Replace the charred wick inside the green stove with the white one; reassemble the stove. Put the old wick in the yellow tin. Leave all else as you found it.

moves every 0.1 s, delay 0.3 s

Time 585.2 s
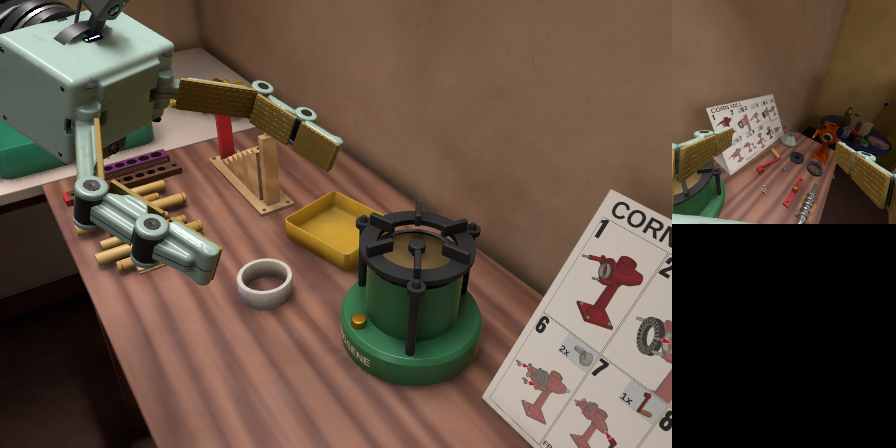C535 R492559349583535457456496410176e392416379

hold
R502502504
R506505509501501501500
R512509518502501503500
R517513527503502504500
R522517535504503506500
R525520540506504508500
R525520540507504509500
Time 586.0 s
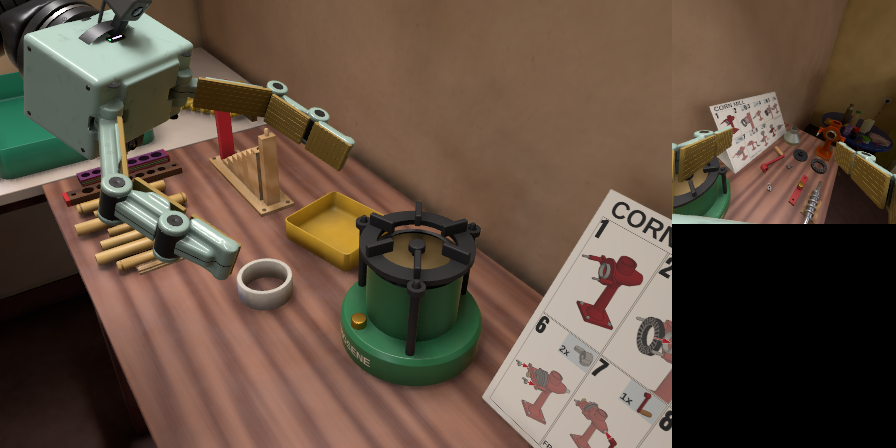C535 R494561353582537457455496411176e393417382

R525519540507504509490
R525519540508504509500
R525520541508504510500
R525520540508503510500
R526520541508502509500
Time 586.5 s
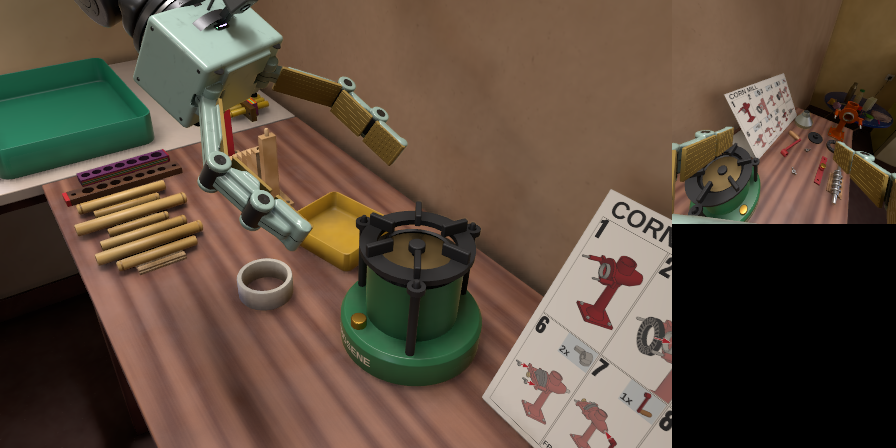C535 R508572375571552454447498415169e397422394

R525519539508502507500
R523517536506502505500
R519514528505501504500
R514509519
R507505509502499500500
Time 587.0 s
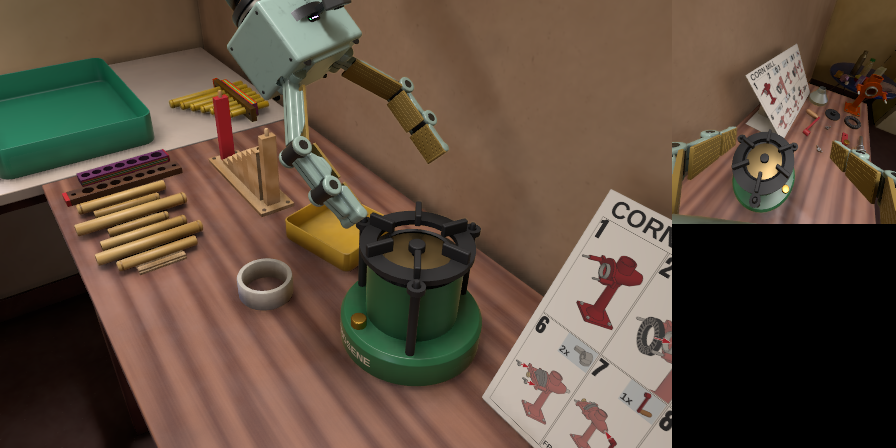C535 R521583396558569456440499420166e404432404

hold
hold
R500499498
hold
hold
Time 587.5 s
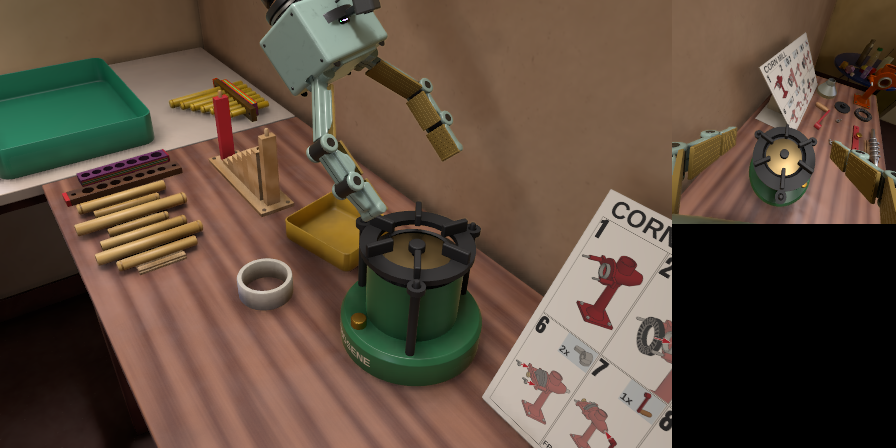C535 R526587404555572457439500421166e409438408

R501506497
R503514495
R505525491
R505532490
R504531493
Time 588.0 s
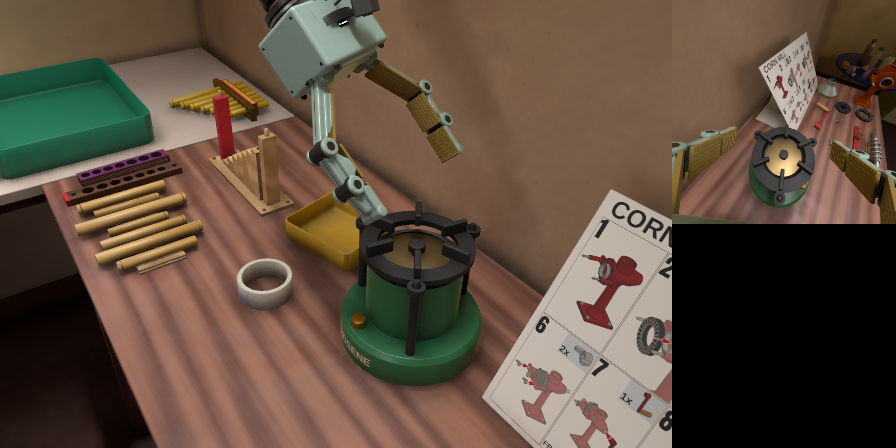C535 R527588403555572458439500421166e409438408

R502524497
R500517499
R500513499
R500508500
hold
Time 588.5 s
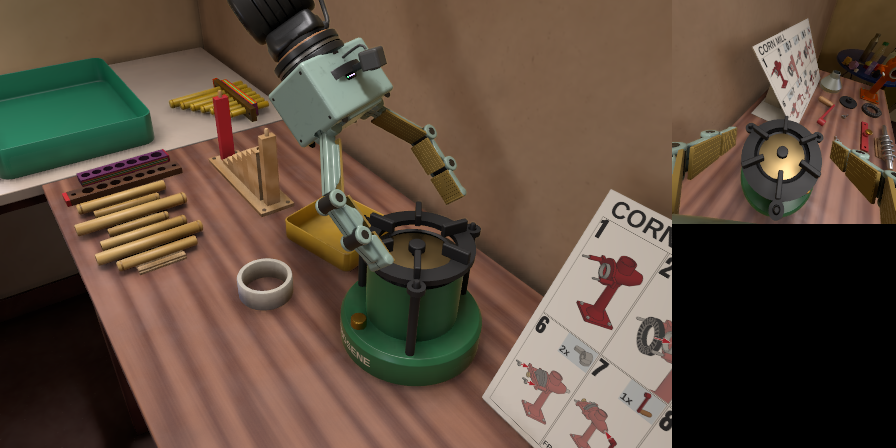C535 R529602400555572458439500421166e417446408

hold
R500499500500500501467
hold
hold
hold
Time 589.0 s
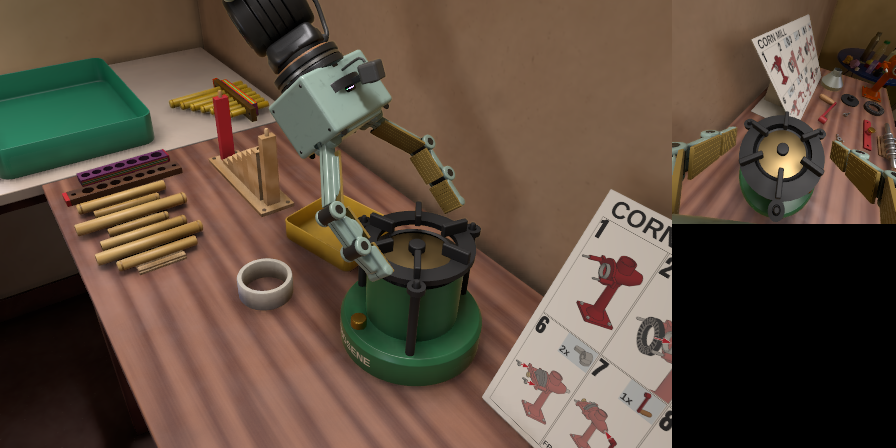C535 R529605399555572458439500420166e418449409

hold
hold
hold
hold
hold
hold
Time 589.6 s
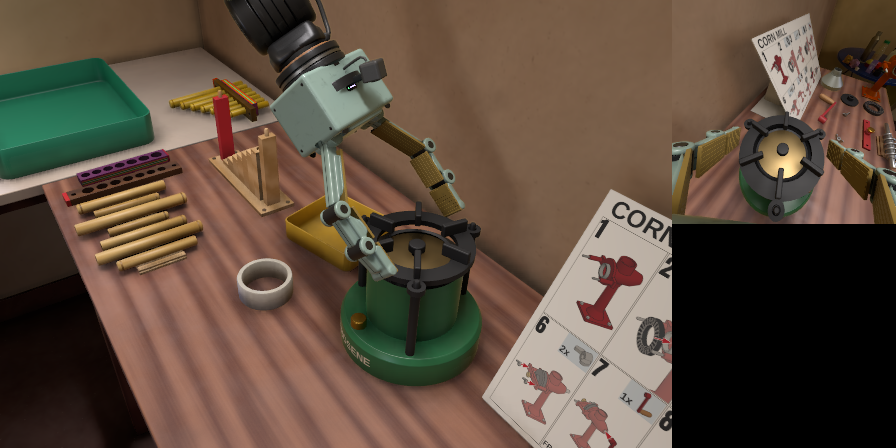C535 R529605399555572458439499421150e418449409

hold
hold
R500499500
R500494500
R500486500
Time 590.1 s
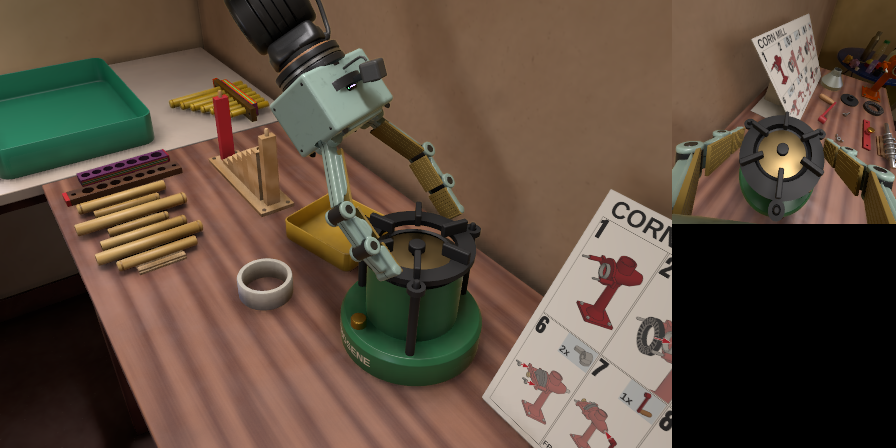C535 R529605400555572458439500421144e418449409

R497480499
R493477498501501500500
R481480494500502500500
R468486490500503500500
R457497486500505500500
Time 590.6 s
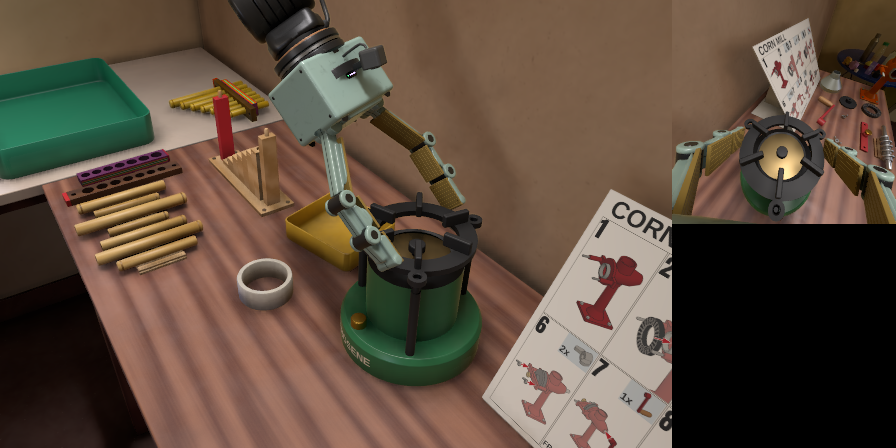C535 R528600399555572458439499420144e416445408

R450505484499506501500
R448513484499507501500
R448518484499508502500
R450523484499509502500
R451526484499509502500
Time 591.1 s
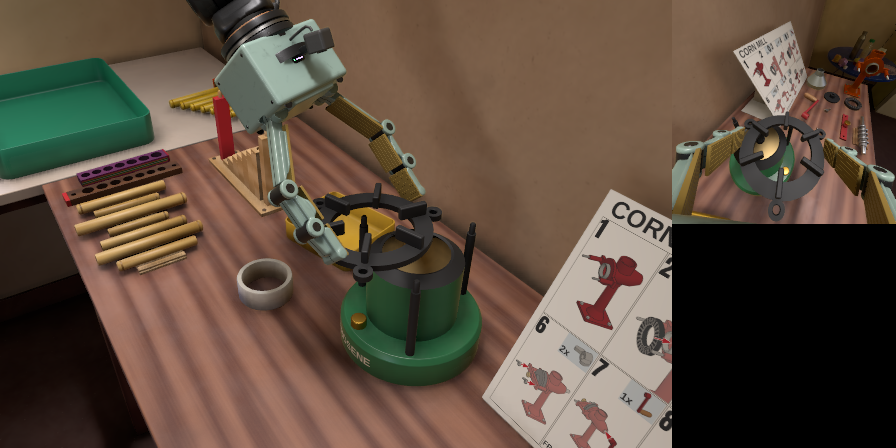C535 R513595395554572457436502423144e407435406

R454531486499508502500
R457535487499508502500
R461540488499508502500
R465543489500507502500
R473546491500506502500
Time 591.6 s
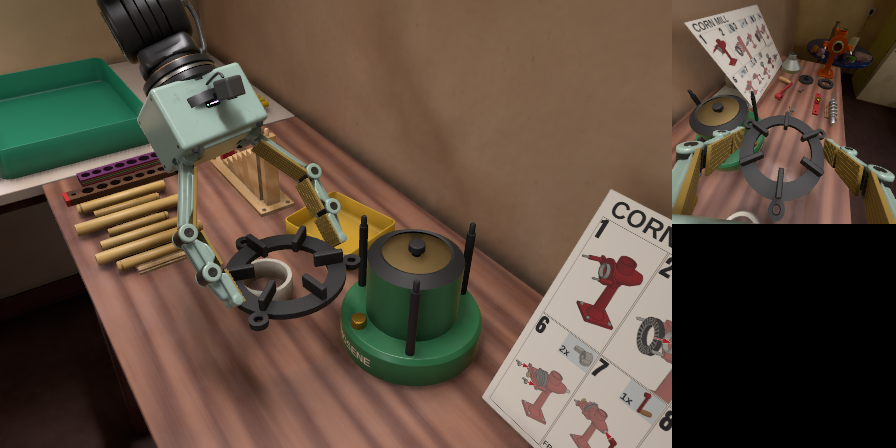C535 R485607386548571449427502432144e406436411

R482545494500505501500
R489536497
R494524499
R498511500501500501500
R500504500
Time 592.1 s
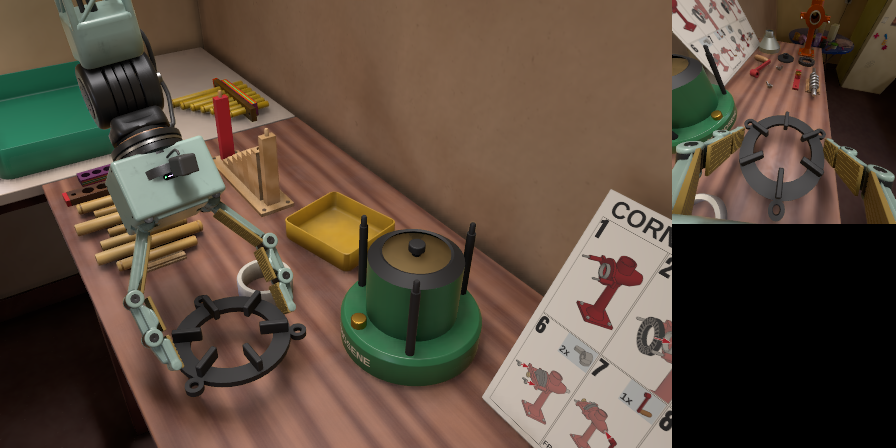C535 R469630381542571444419501441144e417453420

hold
hold
R500504500
R500509501
R500513501
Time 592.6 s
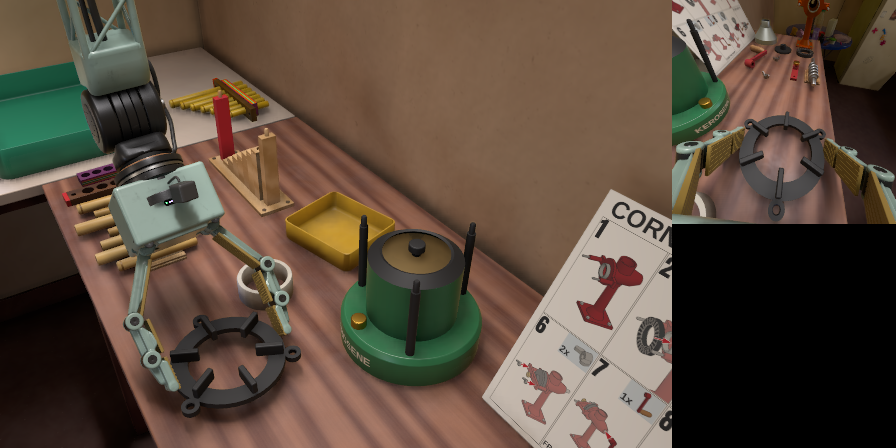C535 R467637380541572444419500442144e420459422

R500513501
R500511500500500500500
R500509500
R500505500
R500502500501500500522
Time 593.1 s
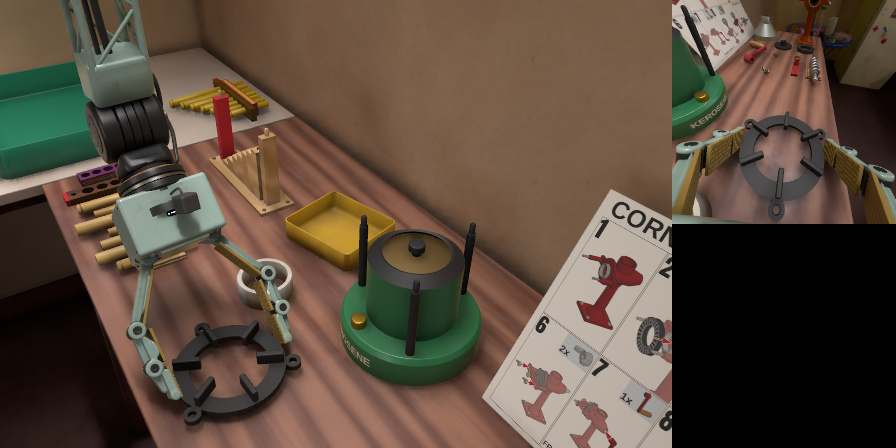C535 R467641381541572443419500442144e423463423

hold
hold
R500500500500500500500
hold
hold
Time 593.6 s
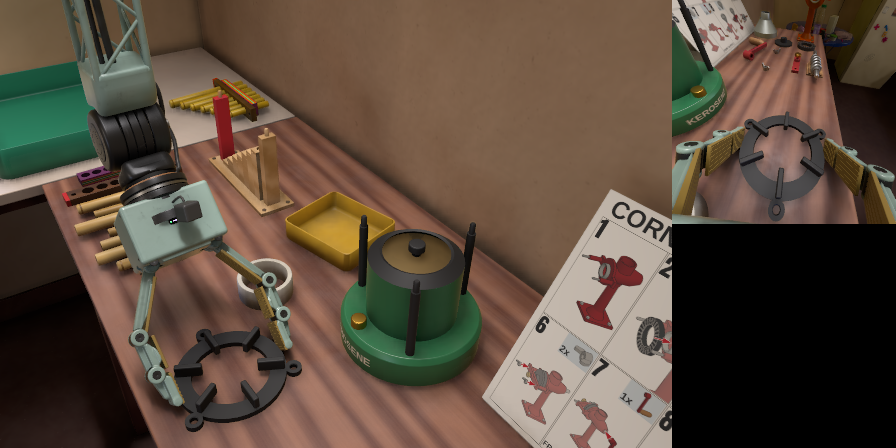C535 R467644381540572443419500442147e424466424

R500499500
R500492500
R500483500
R501470500
R502459501500499500500
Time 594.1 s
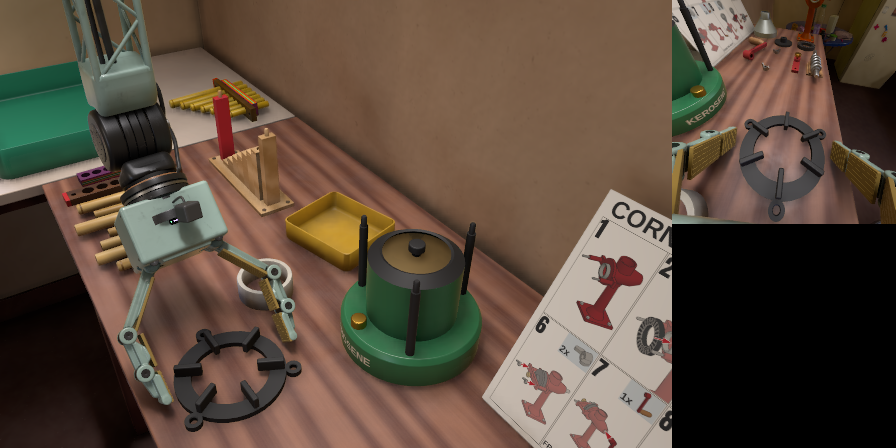C535 R467644381540572443419500442166e424465424

R503451501500497500500
R504448502500497500500
R507447502499497500500
R511447504499496500500
R515449505499495499500
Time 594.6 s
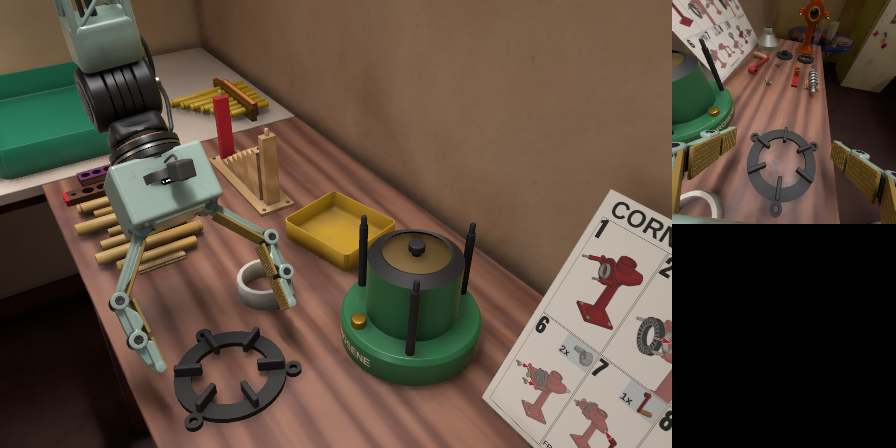C535 R468627381542572445420500440166e415449418

R519451507499495499500
R526455510499495499500
R532460512499495499500
R540470515499495499500
R546479517499494499480
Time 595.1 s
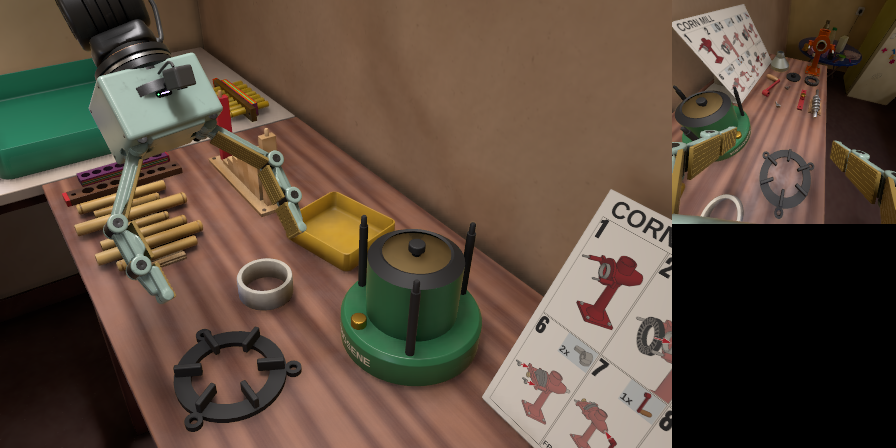C535 R474599383547572449426500433167e398428408

R550491518499494498500
R550500519499494498500
R549511520500494498500
R548517519500494497500
R544520517500495497500
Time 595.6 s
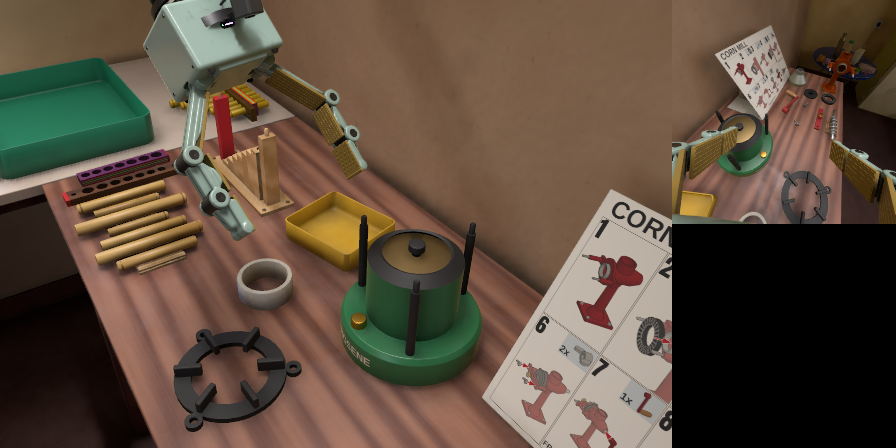C535 R496585391551572452432499427159e395425405

R539521515500496497500
R529518511500496498500
R519514507501497498500
R509507503
R503503501
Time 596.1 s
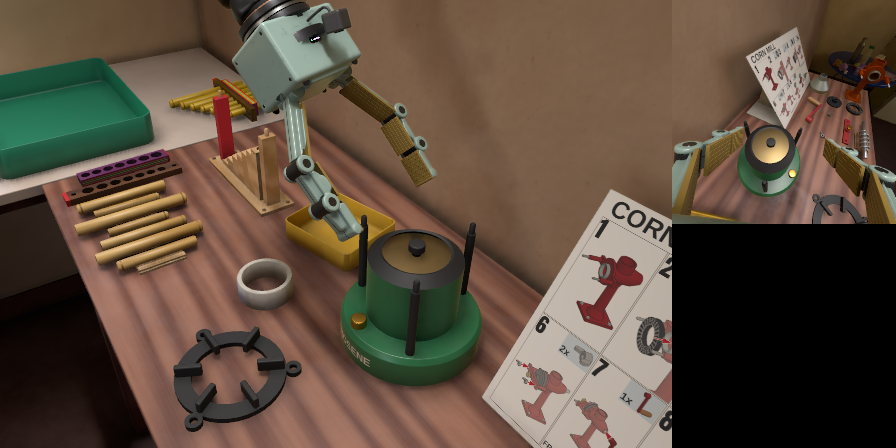C535 R518591400554571455437498423146e409438409

hold
R500500500500499499500
hold
hold
R501507498
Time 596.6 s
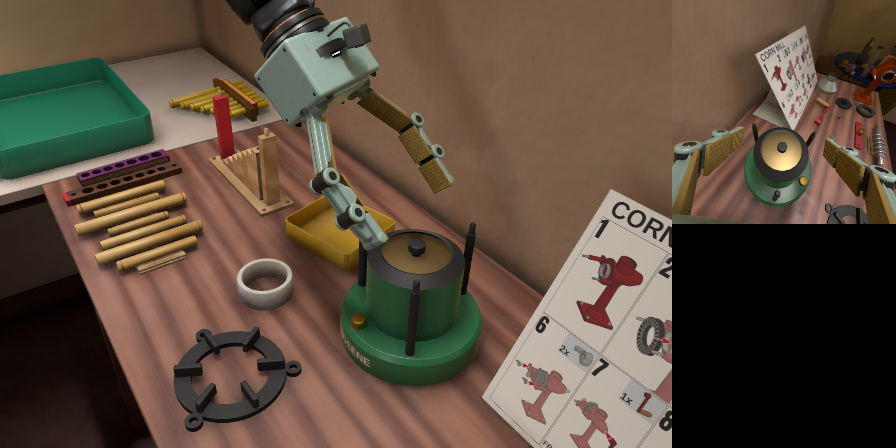C535 R525596403556571457439500421146e412442410

R504515497
R506525496
R506529496
R503527497
R501522499
